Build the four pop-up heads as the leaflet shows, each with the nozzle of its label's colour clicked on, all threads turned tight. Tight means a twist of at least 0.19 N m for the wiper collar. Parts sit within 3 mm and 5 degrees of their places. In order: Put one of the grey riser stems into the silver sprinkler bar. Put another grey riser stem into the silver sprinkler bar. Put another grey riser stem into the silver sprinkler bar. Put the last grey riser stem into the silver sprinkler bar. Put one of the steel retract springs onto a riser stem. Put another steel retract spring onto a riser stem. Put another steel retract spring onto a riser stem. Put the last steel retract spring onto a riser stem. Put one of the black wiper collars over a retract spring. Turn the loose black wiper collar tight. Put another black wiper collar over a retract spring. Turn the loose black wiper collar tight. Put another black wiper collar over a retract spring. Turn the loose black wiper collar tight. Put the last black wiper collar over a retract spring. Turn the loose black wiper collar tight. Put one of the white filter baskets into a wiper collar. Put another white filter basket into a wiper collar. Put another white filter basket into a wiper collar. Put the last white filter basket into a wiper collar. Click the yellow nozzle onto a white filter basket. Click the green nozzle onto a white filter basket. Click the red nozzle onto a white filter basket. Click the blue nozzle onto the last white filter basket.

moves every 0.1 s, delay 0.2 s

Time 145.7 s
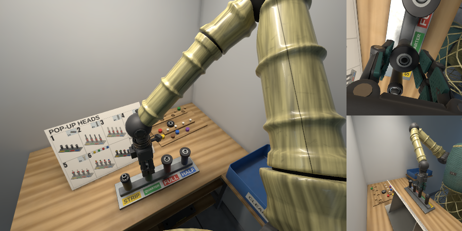C539 R470644342500600500530500405049e553502358

R500501500500556499500
R500501500500557499500e471478478
R500501500500557500500
R500501500500557500500
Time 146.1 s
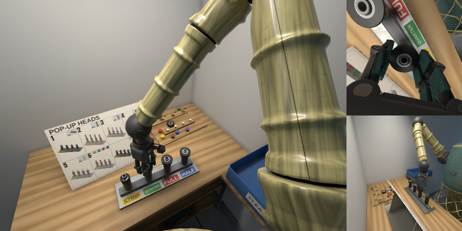C539 R470645342500600500459500409049e543493350

R500501500500556499500
R500501501500556500500e465482472
R500500501500557500500
R500500501500557500500
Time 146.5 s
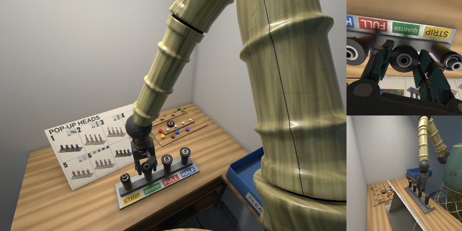C539 R470645342500600500404500471049e529483338

R500500501500556500500
R500500501500556499500e470492475
R500500501501556499500
R500500501501557499500e473496477
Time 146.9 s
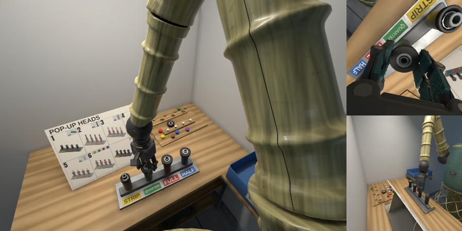C539 R470645342500600499421500562049e515477327

R500500501500557499500
R500500502500556500500
R500500502500556500500
R500500502500556499500
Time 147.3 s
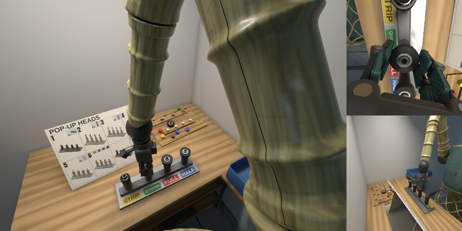C539 R470645342500600500484500599049e505475318

R500499502500549499500
R500499502500539500513e479501481
R500499502500524500500
R500499502500509500500
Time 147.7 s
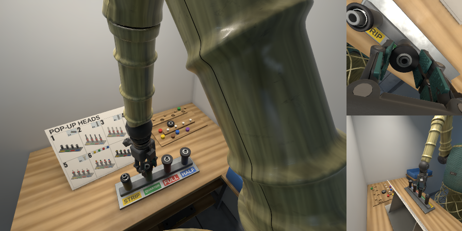C539 R470645342500600500565500576049e495475309

hold
hold
R500500499500483500500
R500500499500460500500
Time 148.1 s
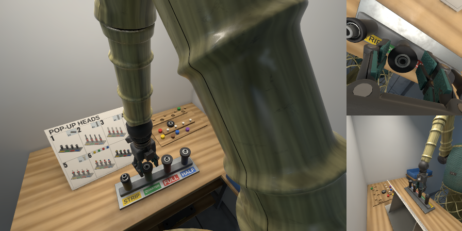C539 R470645342500600500576501565062e491475305

R500500500500447500500e520499518
R500501500500444500500e522500520
R499500499500444500500
R499500499500444500500e522502519
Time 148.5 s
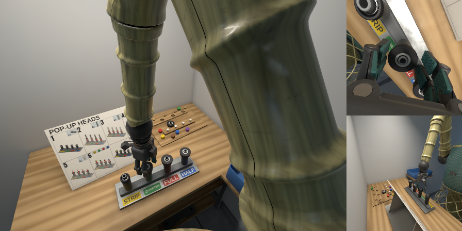C539 R470645342500600500526500597062e496475310

R500500499500444500500
R501500500500444500500e524503521
R500500500500444500500e526505523
R500500500500444500500
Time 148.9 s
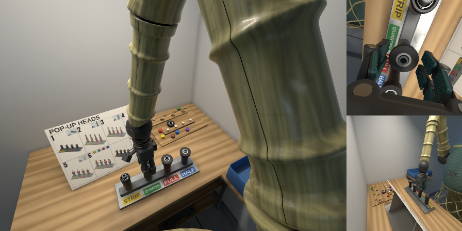C539 R470645342500600500444500583062e506475318

R499500499500445500500e529508525
R500500499500445500500
R500501500500444500500e533514530
R500500500500444500500
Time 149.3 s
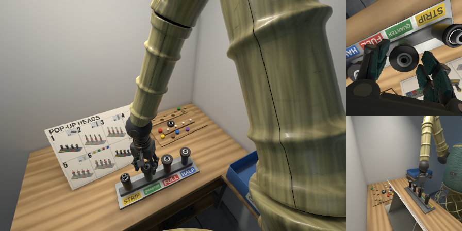C539 R470645342500600500401500513062e518478329

R500500500500444500500e536520531
R500500499500444500500
R500501499500444500500e534524528
R499501499500444500500
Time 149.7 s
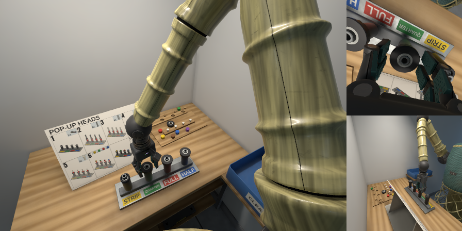C539 R470645342500600500425500434062e532485341

R499500500500445501500e529524523
R500500500500446501500
R501500499500447500500e523523518
R500500499500447500500
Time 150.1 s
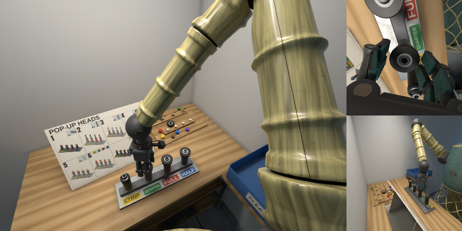C539 R470645342500600500499500400062e546495352

R499500500500446500500e518521515
R500500500500446500500
R500500500500451500500e513517511
R499500499500459500500
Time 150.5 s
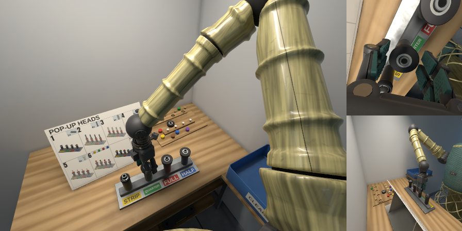C539 R470645342500600500571500430062e555505360

R499500500500472500478
R500500500500487500500
hold
hold
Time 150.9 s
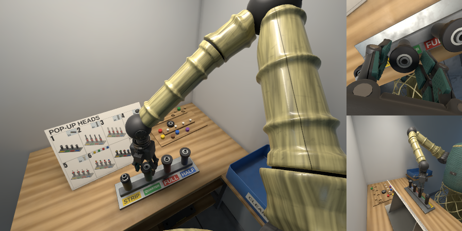C539 R470645342500600500596500473057e559510363

R500500499500510500500e500499499
R500500499500531500500
R500500499500548500500e490486491
R500500499500554500500
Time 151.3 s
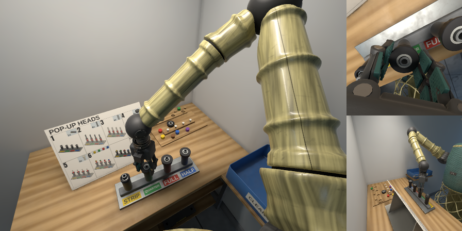C539 R470645342500600500594500465049e559510363

R500500500500554500500e484482488
R500500500500554500500
R500500500500554499500e480480485
R500500500500554499500
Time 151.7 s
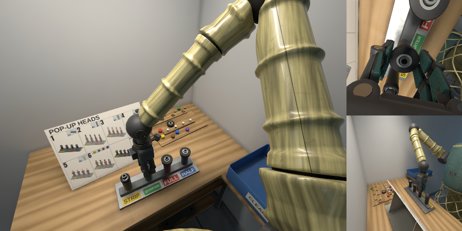C539 R470645342500600500541500409049e554503359

R500500500500555499500e475478480
R500500500500557499500e472478479
R500500500500559499500
R500500501500559499500e465476472
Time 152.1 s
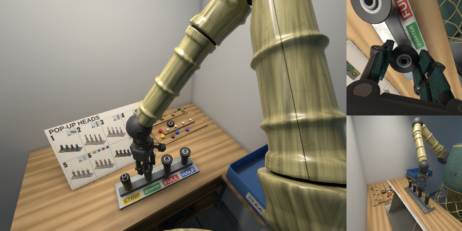C539 R470645342500600500461500408049e544493351

R500499501500559499500
R500499501500559499500e463481469
R500499501500559499500
R500499501501559499500e464486470
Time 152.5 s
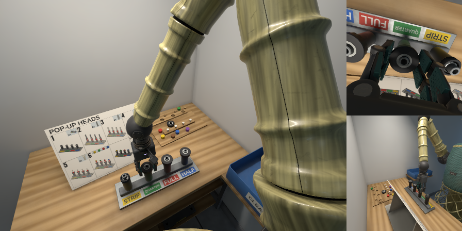C539 R470646342500600500404500472048e530484339

R500499501501559499500
R500499502500559499500
R500499502500559499500
R500499502500559499500e472495475
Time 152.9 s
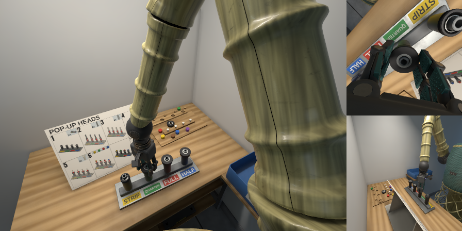C539 R470646342500600500412500548048e515478327

R500499502500559499500
R500499502500559499500e475497478
R500499502500559499500
R501499502500559499500e478499480
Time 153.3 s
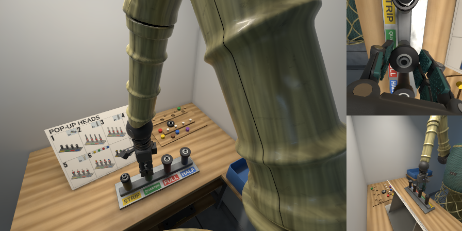C539 R470646342499600500482500598048e503476317

R501498502500559499500
R501498502500542500500
R500498502500518500500
hold
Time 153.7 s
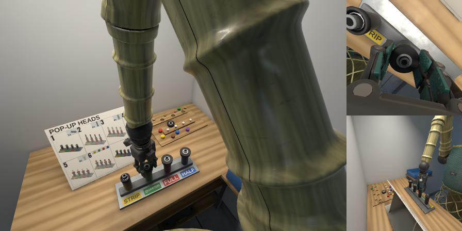C539 R470646342500600500565500576048e494476308

hold
R500500500500500500500
hold
hold
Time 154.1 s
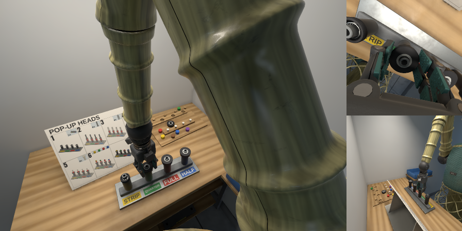C539 R470646342500600500576500565048e491476307

hold
R500500500500500500500
hold
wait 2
R500500500500499500513
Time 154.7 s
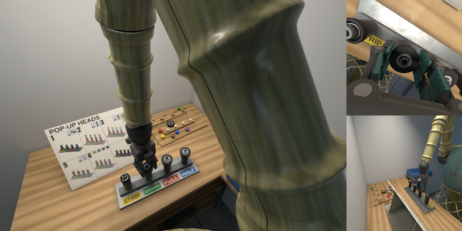C539 R470646342500600500577500564048e491476306

hold
hold
hold
R500500499500498500500
R500499500500479500500
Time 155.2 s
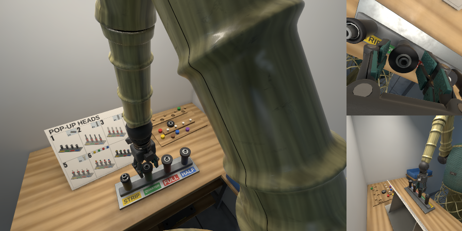C539 R470646342500600500577500564062e491476306

R500498501499457500500
R500499501499446500500
R500500500500444500500e521500519
R500500499500444500500
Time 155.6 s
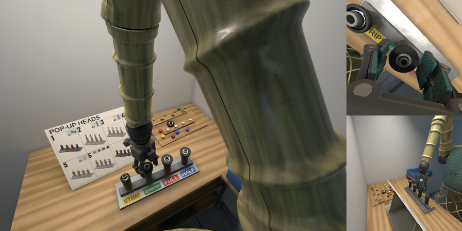C539 R470646342500600500553500585062e495475309

R500500499500444500500e522502520
R500500500500444500500
R500500500500444500500e524504521
R499500500500444500500
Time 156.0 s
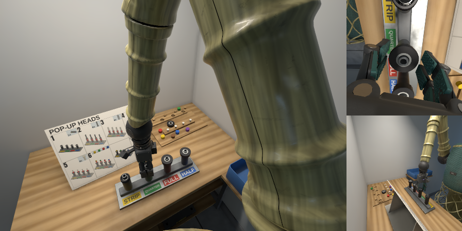C539 R470646342500600500471500596062e504476318

R500500500500445500500e528507524
R500500499500445500500e531509526
R500500499500444500500
R500500500500444500500e535515529
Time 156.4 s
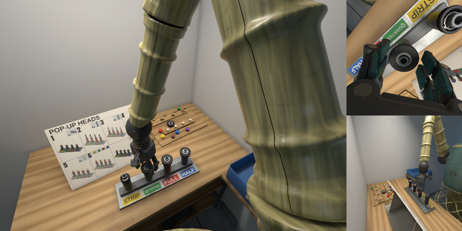C539 R470646342500600500414500551062e515478327

R500500500500444500500
R500500500500444500500e536520531
R500501499500444500500
R500501500500445500500e533524527
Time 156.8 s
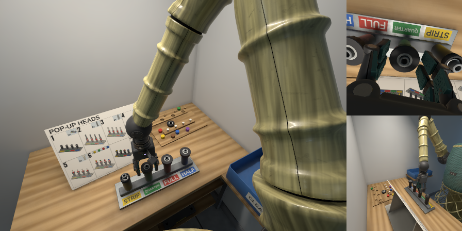C539 R470645342500600500409500459062e530484339

R500500500500444500500
R500500499500445501500e528524522
R499500499500446501500
R499500499500446500500e521522517
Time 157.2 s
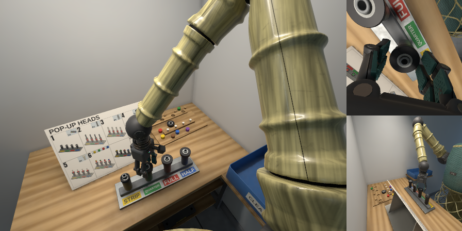C539 R470646342500600500460500408062e544494351

R500500499500447500500
R500500500500447500500e518520514
R500500500500446500500
R500501500500451500500e512516510
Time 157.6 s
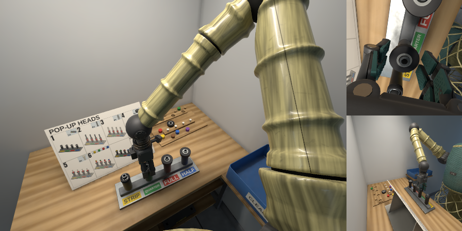C539 R470645342500600500549500413062e554503359

R499500500500460500500
R500500499500474500478
R500500499500488500500
hold
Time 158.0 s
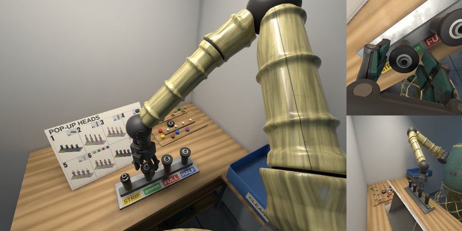C539 R470646342500600500594500466062e559510363

hold
R500500500500512500500e500500500
R500500500500533500500
R500500500500547500500e490486492
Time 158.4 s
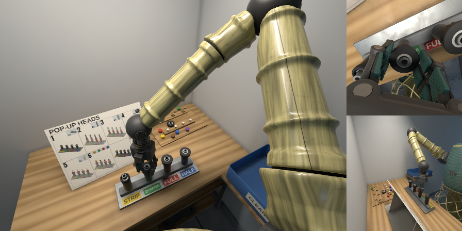C539 R470646342500600500597500477049e559510363

R500500500500553500500
R500500500500554500500e485482488
R500500500500554499500
R500500500500554499500e481481486
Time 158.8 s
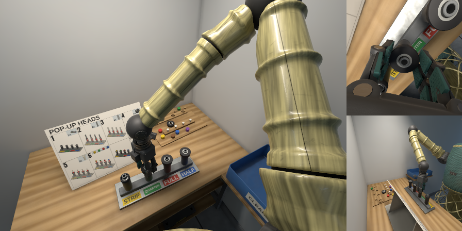C539 R470646342500600500573500432049e555505360

R500500500500554499500
R500500500500554499500e477479482
R500499500500554499500
R500499500500554500500e473478478
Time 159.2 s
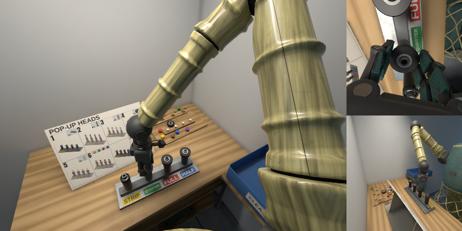C539 R470646342499600500501500400049e547497354

R500499500500554500500
R500499501500554499500
R500499501500554500500e468481472
R500499501500554500500
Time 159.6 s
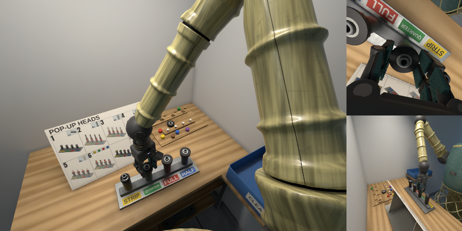C539 R470646342500600500428500431049e535488344

R500499501500554500500
R500499501500554500500e468487472
R500499501500554499500
R500498501501554499500e472491475
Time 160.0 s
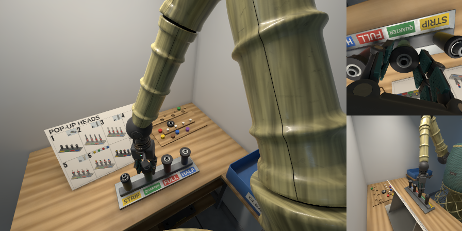C539 R470646342500600500401500515048e521480333

R500498501501554499500
R500498501500554499500
R500498502500554500500
R500498502500548500500
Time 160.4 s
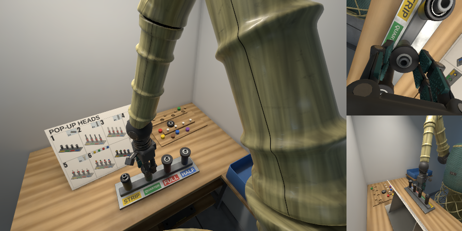C539 R470647342500600500443500582048e509477323

R500498502500534499500
R500498502500524499500
R500498502500520500500e495499494
R500498502500519500500
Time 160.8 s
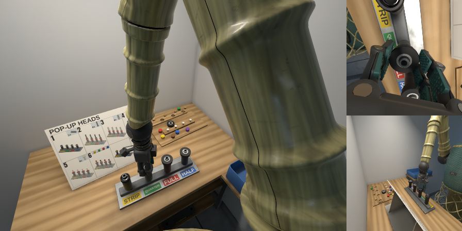C539 R470647342500600500507500600048e500476315

R500498502500519500500
R500498502500520500500
R500498502500520500500
R500498502500518500500e490499489
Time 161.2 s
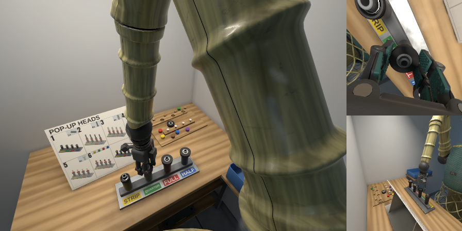C539 R470647342500600500533500594048e497476313

R500498502500513500500
R500500500500495500500e504500504
R500500500500491500500
hold
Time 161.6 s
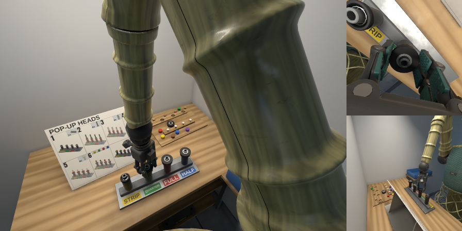C539 R470647342500600500558500581048e493476309

hold
hold
R500500500500503500500
R500500500500507500515e492500492
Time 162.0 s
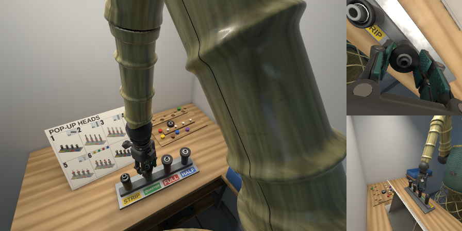C539 R470647342500600500553500585048e495476311

hold
hold
R500500500500501500500
hold
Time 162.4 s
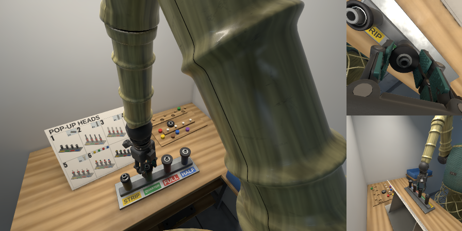C539 R470647342500600500557500582048e493476309

hold
R500498500
R500488500
R501477502500497500500
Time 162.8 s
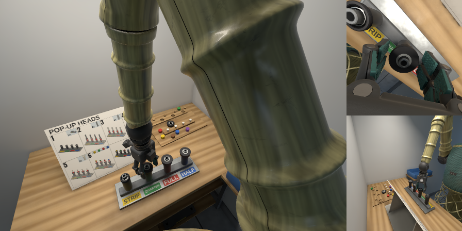C539 R470647342500600500558500582064e493476309

R504469515500486500500
R507470531500474500500
R511488549500465500500
R515507560500458500500e538515555
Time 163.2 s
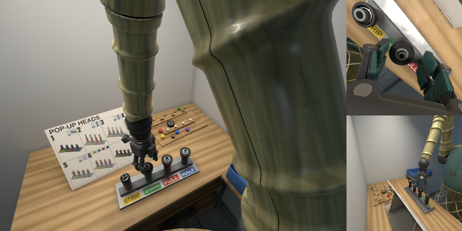C539 R471638345500600500550500586064e498471305

R515517564500453499500e541524565
R515517564500450499500e544529563
R515517562500447500500
R515517561501446500500
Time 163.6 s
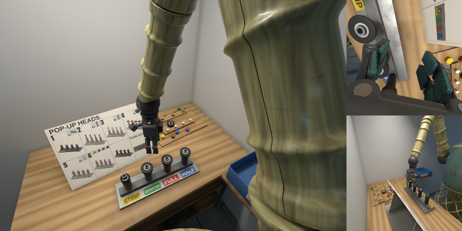C539 R476638368500600500492500600064e516476324

R515518562501446500500
R514517561501446500500e553545548
R515517561501448500500e552549544
R515517561501450500500e545551538
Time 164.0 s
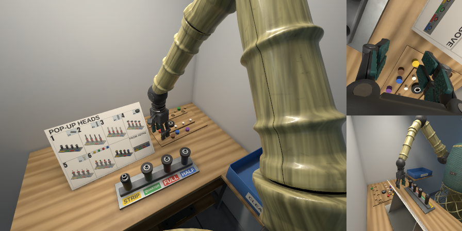C539 R482644395500600499423501564064e537491348

R514517561500452500500e538553533
R513517561500454500500e531553529
R513520557501460500500e521550525
R511523549501468501500
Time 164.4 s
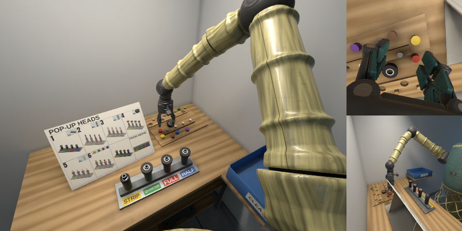C539 R488651421500600499400500494064e557513365

R506524530501479501500
R502521512501489500500
R499512501
R498504499
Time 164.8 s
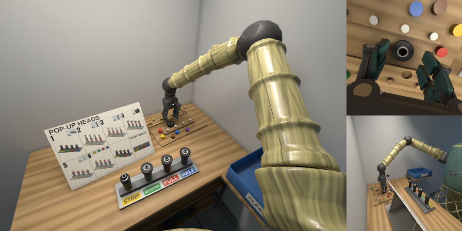C539 R493660442500600499414499448064e563533374

hold
hold
R498505499
R497510499
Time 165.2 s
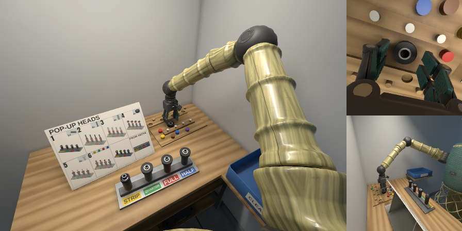C539 R493664443500600500416500445064e562535375

R498516499
R500518500
R500513500e500509503
R500506499501500500476
